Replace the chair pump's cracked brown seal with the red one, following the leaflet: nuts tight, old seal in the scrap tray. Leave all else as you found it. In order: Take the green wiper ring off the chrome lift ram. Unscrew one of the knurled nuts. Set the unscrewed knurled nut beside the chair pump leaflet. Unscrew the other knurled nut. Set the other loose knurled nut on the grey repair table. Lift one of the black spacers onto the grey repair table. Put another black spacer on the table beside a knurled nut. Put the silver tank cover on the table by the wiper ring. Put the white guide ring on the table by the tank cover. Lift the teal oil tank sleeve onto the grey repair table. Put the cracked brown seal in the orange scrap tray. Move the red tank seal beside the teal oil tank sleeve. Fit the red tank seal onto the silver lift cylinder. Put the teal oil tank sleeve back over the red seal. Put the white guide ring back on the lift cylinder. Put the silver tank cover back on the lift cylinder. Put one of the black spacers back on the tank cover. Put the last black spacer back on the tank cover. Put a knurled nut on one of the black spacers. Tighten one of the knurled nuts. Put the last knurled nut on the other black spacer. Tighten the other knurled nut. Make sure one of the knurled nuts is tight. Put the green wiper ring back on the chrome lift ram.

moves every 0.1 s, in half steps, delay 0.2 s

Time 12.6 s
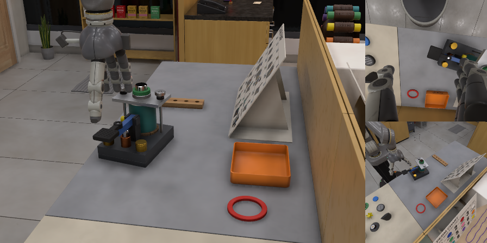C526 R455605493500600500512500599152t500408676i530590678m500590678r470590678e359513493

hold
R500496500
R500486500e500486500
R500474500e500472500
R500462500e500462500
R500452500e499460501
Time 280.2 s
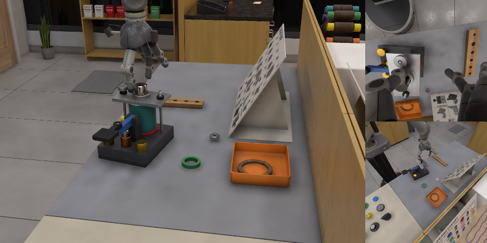C526 R466620564501600502537498593089t500446676i530625657m500558678r470622659e393493528

R483498491
R498492489t500501500
R502484493t500503500
R499476499t500503500
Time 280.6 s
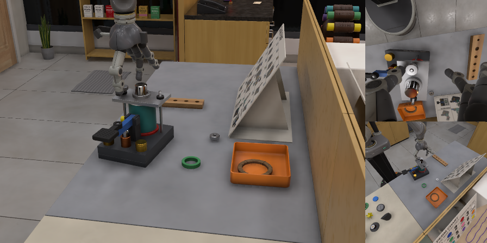C526 R460620561501600502537498593099t500435676i530625657m500558678r470622659e389490526

R499474501
R500484500t500502500
hold
hold
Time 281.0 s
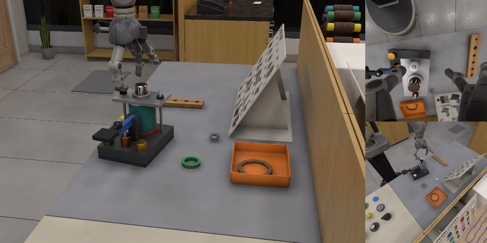C526 R460615561501600502538498593097t500438676i530625657m500558678r470622659e387488524

R500494500
R500488500499500499500
hold
hold
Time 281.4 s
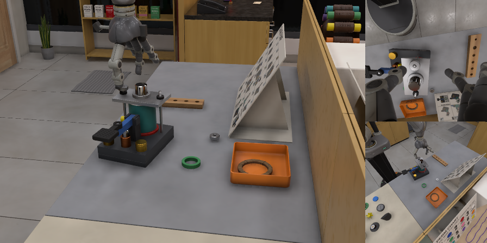C526 R460614561500600502538498593096t500439676i530625657m500558678r470623659e387488524

hold
R520484495500494500500t500503500m500496500r500502498
R543468491501490501500t500511500m500488500
R570474488501486501500t500511500m500488500
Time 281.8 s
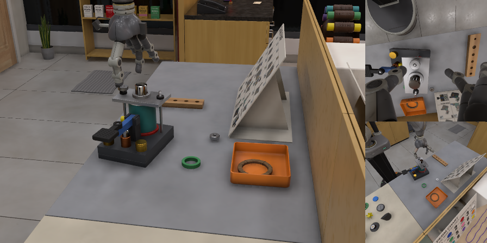C526 R460613561501600501538498593096t500439676i530625657m500558678r470623659e386487524

R591490485500484500500t500509500m500488500e553536508
R600500483500484500500t500510500m500488500e563546510
R600504483500482500500t500511500m500488500
R597516482500482500500t500511500m500495500
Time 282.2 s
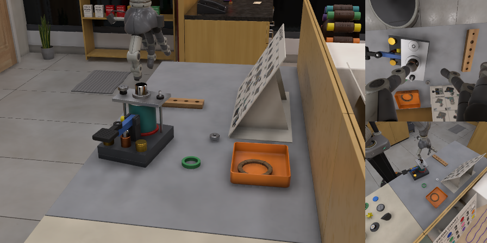C526 R474608558500600502528498596074t500449676i530625657m500546678r470622660e394492524

R593532484501484499500t500510500m500495500
R583552487500484497500t500503499i500499501m500494499
R573566488500482497500t500503500i500500501m500497500
R563576489500482497500t500503499m500496499
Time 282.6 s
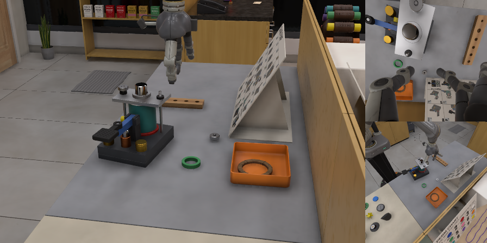C526 R496612555499600502514499599053t500460676i530625657m500536678r470622660e410505524

R557582489501484499500t500507499i500496503m500492498r500500499
R554584491501484499500t500502500i500499500m500501500r500504496
R553582493502484496500i500503497
R544574492502484496500i500505496r500505496
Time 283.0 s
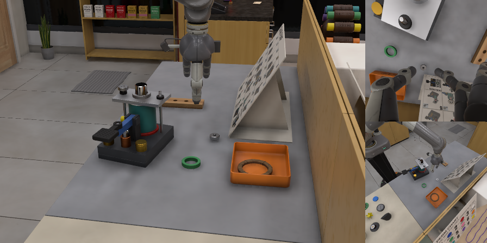C526 R511628552498600501501499600042t500464675i530623659m500530677r470621661e424524524

R534564496500486497500r500505496
R524548497500490497500i500504496
R514536498501494499500i500502498
R507518499
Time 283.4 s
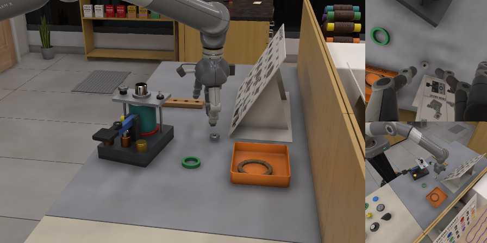C526 R521644550499600501489499599044t500465676i530623659m500533678r470623659e432543523

hold
hold
hold
hold
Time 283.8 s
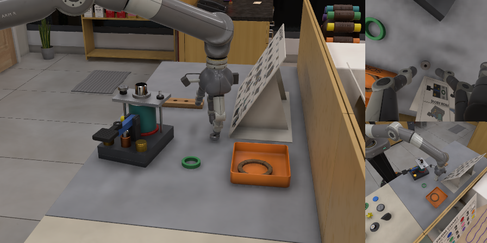C526 R523649550499600502486498599045t500465676i530625657m500533678r470623658e434548522

R500516500
R500530500499500499500
R500534500
R500530500
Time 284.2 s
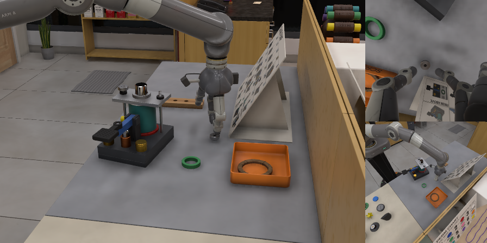C526 R523650550499600502486498599045t500465676i530625657m500533678r470623658e434549522

R500524500
R500516500
hold
hold
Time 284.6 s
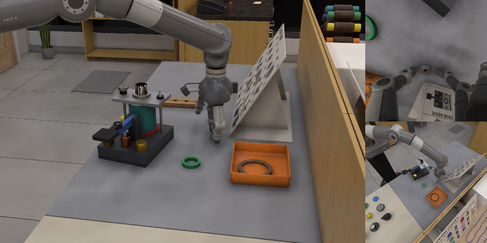C526 R523657550500600501486499599045t500465676i530625657m500533678r470623658e435553523

hold
Rt500504500m500496500
hold
Rt500504500m500496500
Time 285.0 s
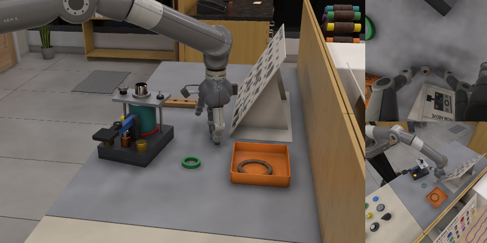C526 R523658550500600501486499599044t500465676i530625657m500533678r470623658e435553523

Rt500504500m500496500
Rt500504500m500496500
Rt500504500m500496500
Rt500504500m500496500
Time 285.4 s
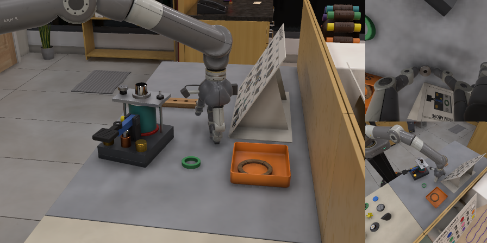C526 R523658550500600501486499599034t500470675i530625657m500528678r470623658e435553523

Rt500504500m500496500
Rt500501500m500496500
Rt500502500i500499501m500497499r500501499
Rt500506498i500495505m500490497r500498502
Rt500510496i500493506m500484494r500494505
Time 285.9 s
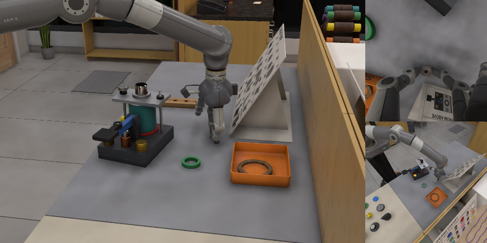C526 R523658550500600501486499599027t500473676i530625657m500524678r470623658e435553523

R500492500t500511496i500493506m500484494r500491507
R500478500t500512496i500492506m500483494r500491507
R494458500t500511497i500492506r500494504
R483438496i500492506r500498502
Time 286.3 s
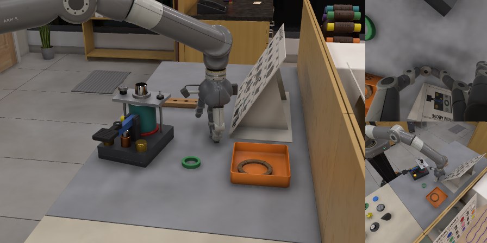C526 R523658550500600501486499599024t500475675i530619662m500522677r470616665e435553523

R471422494500504500500i500492505
R457416491e465398500
R448414490501504501500i500496503r500499501e456396499
R444414489501506501500i500494503r500497502e452402495
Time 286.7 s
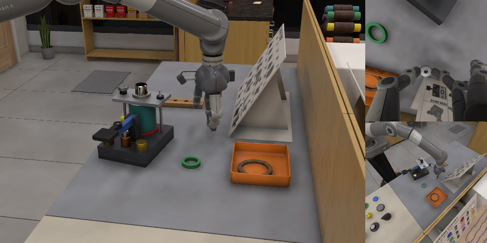C526 R520645550500600501487499599024t500475675i530609669m500522677r470608670e431539522

R444414489499506501500i500496502e450412489
R444414489i500502499r500499500e447420489
R440418490500504503500
R433426488500506503500r500498501
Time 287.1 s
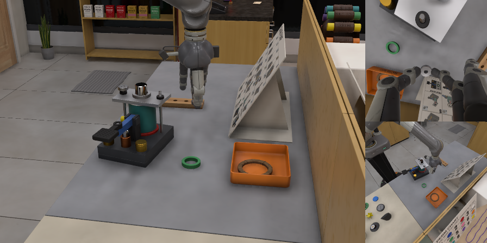C526 R508626547501600502491498600024t500475675i530600675m500522677r470606671e420516521

R433442485500506503500r500495503
R436460485
R443478487497504503500
R454490491
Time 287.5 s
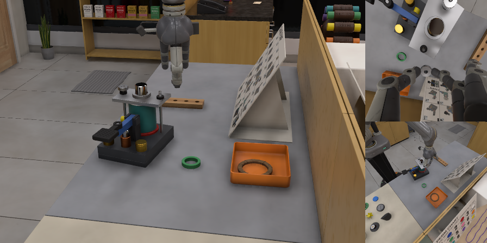C526 R493610545501600503495497600024t500475675i530606672m500522677r470604672e407499517

R472496496
hold
R499500499
hold
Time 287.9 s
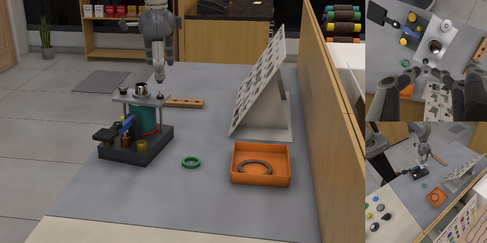C526 R483607543501600502496499600024t500475675i530606672m500522677r470601674e399492515

hold
hold
hold
R500518500
R499534499
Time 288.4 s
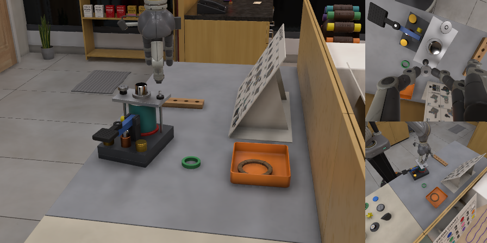C526 R483607543500600501496499600024t500475675i530606672m500522677r470601674e399493515

R500540497
R500536500
R500528500
R500518500
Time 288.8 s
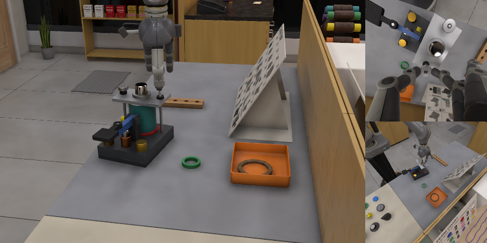C526 R483612542500600501496499600024t500475675i530606672m500522677r470601674e401494516

hold
R499502499
hold
hold
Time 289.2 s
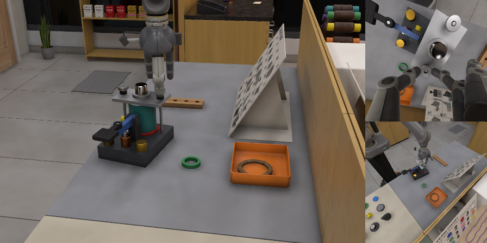C526 R483618543500600501496499600024t500475675i530606672m500522678r470601674e403496517

R497500500500516500500
R497500500500532500500
R499500499500536500500
R499500499500536500500
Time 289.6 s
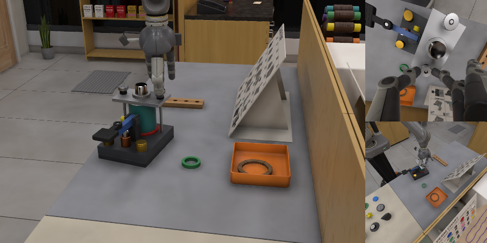C526 R483618543500600501505499600024t500475675i530606672m500522678r470601674e403496517

R499500499500536500500e495500518
R499500499500534500500
R497500500500520500500
hold
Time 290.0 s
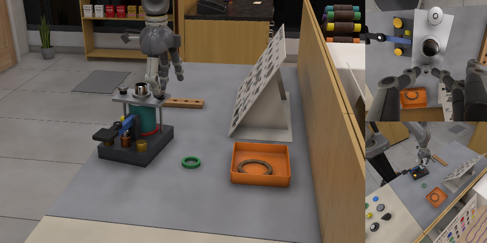C526 R483618542501600501532499595024t500475675i530606672m500523678r470601674e402496520

hold
Rt500508498m500487496
Rt500503499i500501500m500496499
Rt500499500m500501500
Rt500498500m500502500
R500502500t500496500i500500501m500502500
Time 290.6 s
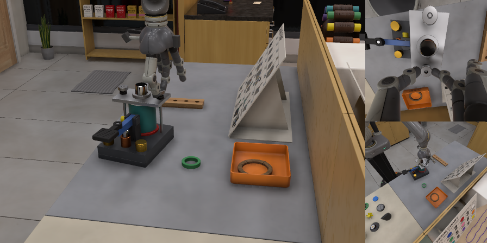C526 R483618542501600501537498593025t500475675i530606672m500523678r470601674e401496521

Rt500495500m500503500
Rt500488500i500508494m500512500r500511493
Rt500481500i500512491m500519500r500514491
R500498500t500475500i500510492m500525500r500514491
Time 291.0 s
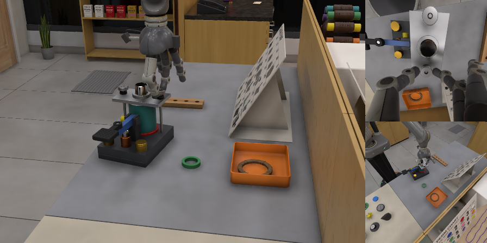C526 R483618543501600501537499593031t500471676i530607671m500526678r470601674e401496521

Rt500476500i500508494m500523500r500512491
Ri500513489r500510492
Ri500511491r500507493
Ri500509492
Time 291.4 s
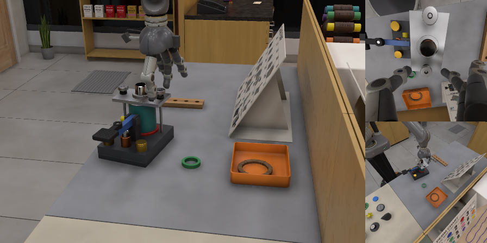C526 R483618543501600501537499593080t500448676i530613667m500551679r470617664e401496521

Rr500503497
R501500501500502500500i500505496
R505502514r500505496
R511502527r500505496
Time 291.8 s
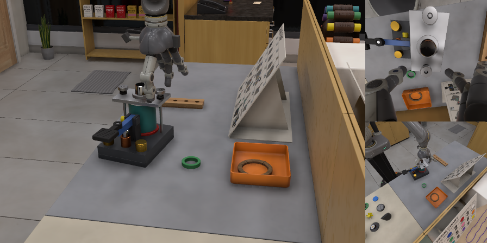C526 R483618543501600501537499593096t500440676i530621661m500558678r470620661e401496521

R513504532501500501500i500501499r500503497
R511504530
R509502522
R503498519r500503497
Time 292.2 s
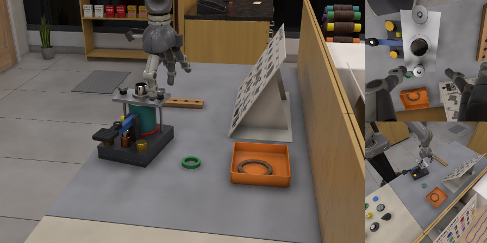C526 R485618548500600502538498593096t500439676i530625657m500558678r470624658e403498523

R489500523
R477500531t500501500
R482498540t500503500
R499498544
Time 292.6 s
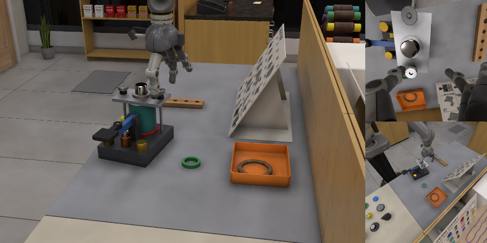C526 R485619552500600502538498593099t500437676i530625657m500558678r470622659e404500525

R522502534t500504501
R536502522t500504501
R545500502t500504501
R552500483t500504500
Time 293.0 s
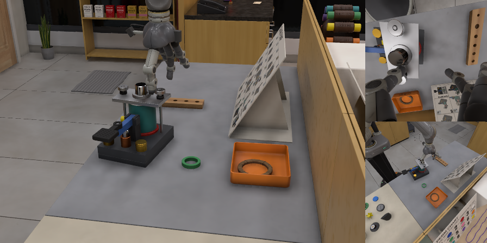C526 R484619561500600502538498592098t500437676i530625657m500559678r470622659e404502528

R544502463
R525502453t500497500
R498500453t500494500
R479500459t500492500
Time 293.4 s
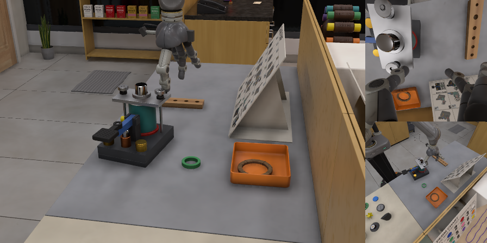C526 R494619560500600502539499592089t500446676i530625657m500559678r470622659e409507528

R460502474t500490499
R449502492500502500500t500490499
R450500516t500494499
R459500529
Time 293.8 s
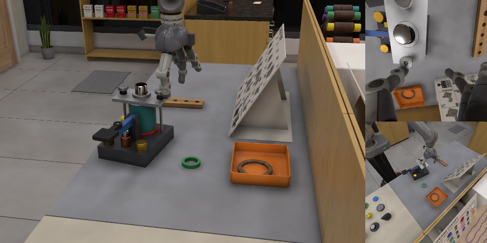C526 R492619551501600502537498593094t500441676i530625657m500559678r470622659e408503524

R478500536t500501500
R497500538t500502500e497510524
R515500535t500503501
R531500529t500505501
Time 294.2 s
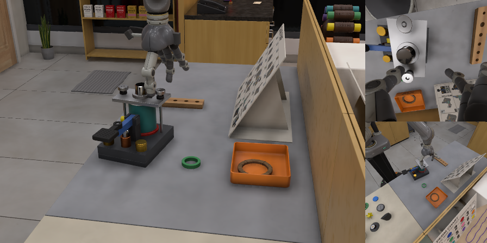C526 R483619556501600502538498592101t500435675i530625657m500559678r470622659e403499526

R545500508t500506501
R553500484t500506500
R547502463
R529502452
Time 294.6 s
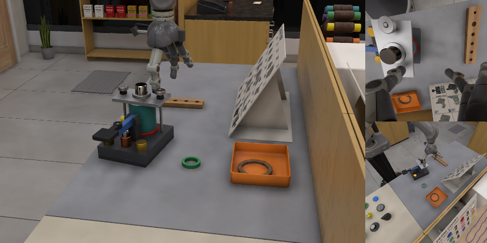C526 R487619563500600502539498592097t500439676i530625657m500559678r470622659e406504530

R505502449t500494500
R484502455t500492500
R465502470t500490500
R451500488t500490500
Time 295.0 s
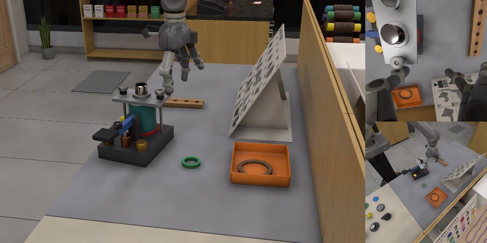C526 R495619555501600502538498592088t500447676i530625657m500559678r470622659e410506527

R449500509t500493500
R456500526
R474500537t500500499
R490500536t500502500
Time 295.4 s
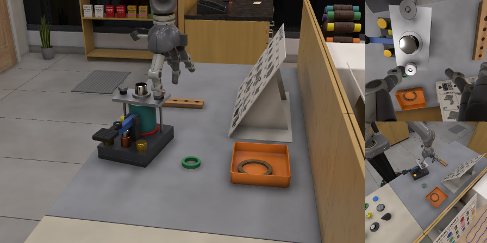C526 R487619552501600502538498593100t500435676i530625657m500559678r470622659e405500524

R497500524t500503500
Rt500504501
Rt500504501
Rt500503500
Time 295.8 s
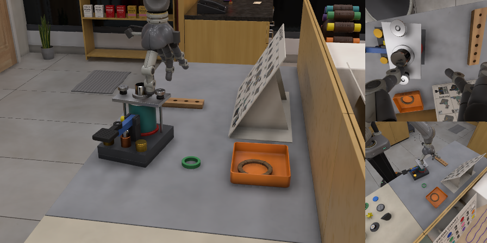C526 R483619559501600502538498592100t500435675i530625657m500559678r470623659e403500527

R503500500t500503500
R515500511
R529500520
R543500512
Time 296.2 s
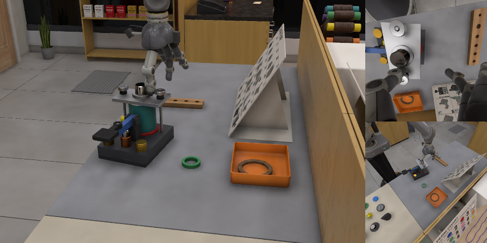C526 R483619559501600502538498592097t500438676i530625657m500559678r470623659e403500527

R550502493
R547502468
R531502456
R510500451t500494500
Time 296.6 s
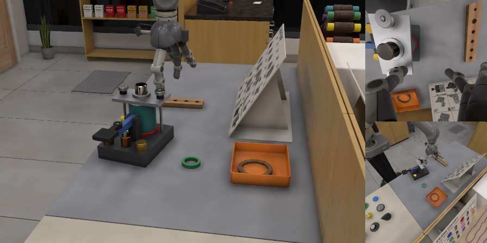C526 R490619562500600502539498592092t500443676i530625657m500559678r470623659e408506529

R488502454t500491500e492482485
R468502464t500489500e481474491
R454500485t500489499
R449500506t500493499
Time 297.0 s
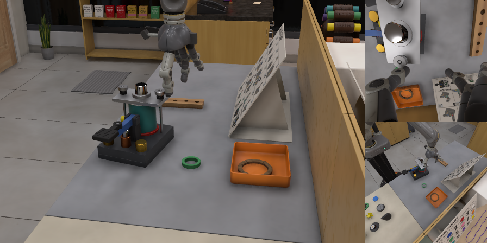C526 R494619553501600502538498593090t500446676i530625657m500559678r470623659e409505526

R455500522
R471500534
R488500538t500501500
R508500536t500502500
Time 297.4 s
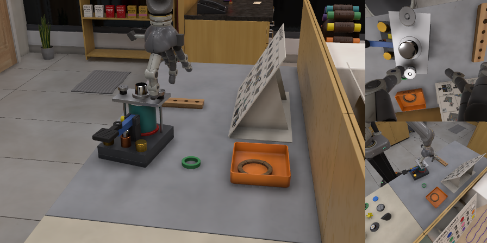C526 R485619553501600502538498593101t500434675i530625657m500559678r470623659e403499525

R525502531t500504501
R540500515t500505501
R551500497t500506501
R551500473t500504500
